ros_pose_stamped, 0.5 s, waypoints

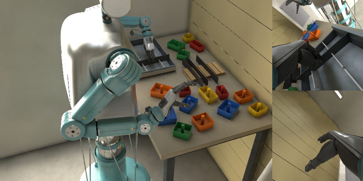R 307 -269 292, 99 0 -10, 10 0 99, 96, tips 15 -12 123, 21 106 124, 4 106 125. L 365 363 64, 4 -7 -100, 3 100 -7, 0, tips 15 -39 124, 21 -53 126, 4 -53 125. Base. Camera -184 -1142 1107, 23 75 -62, 95 -31 -3
right_pose: {position: {x: 0.3069, y: -0.2691, z: 0.2920}, orientation: {x: 0.524, y: 0.526, z: 0.474, w: 0.473}}
right_gripper: {position: 0.0960}
right_thumb: {thumb_x: 0.0150, thumb_y: -0.0120, thumb_z: 0.1231}
right_index: {index_x: 0.0212, index_y: 0.1057, index_z: 0.1242}
right_middle: {middle_x: 0.0040, middle_y: 0.1064, middle_z: 0.1253}
left_pose: {position: {x: 0.3653, y: 0.3635, z: 0.0639}, orientation: {x: 0.014, y: 0.999, z: -0.033, w: 0.019}}
left_gripper: {position: 0.0000}
left_thumb: {thumb_x: 0.0151, thumb_y: -0.0394, thumb_z: 0.1237}
left_index: {index_x: 0.0209, index_y: -0.0533, index_z: 0.1255}
left_middle: {middle_x: 0.0041, middle_y: -0.0529, middle_z: 0.1254}
base: {forward: 0.0000, left: 0.0000, turn_left: 0.000}

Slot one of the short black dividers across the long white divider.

right_pose: {position: {x: 0.3061, y: -0.2695, z: 0.2911}, orientation: {x: 0.524, y: 0.526, z: 0.474, w: 0.473}}
right_index: {index_x: 0.0212, index_y: 0.1056, index_z: 0.1243}
right_middle: {middle_x: 0.0040, middle_y: 0.1063, middle_z: 0.1253}
left_pose: {position: {x: 0.3672, y: 0.3629, z: 0.0499}, orientation: {x: 0.013, y: 0.999, z: -0.030, w: 0.016}}
left_thumb: {thumb_x: 0.0153, thumb_y: -0.0463, thumb_z: 0.1218}
left_index: {index_x: 0.0210, index_y: -0.0488, index_z: 0.1235}
left_middle: {middle_x: 0.0045, middle_y: -0.0500, middle_z: 0.1243}
base: {forward: 0.0001, left: 0.0000, turn_left: 0.000}
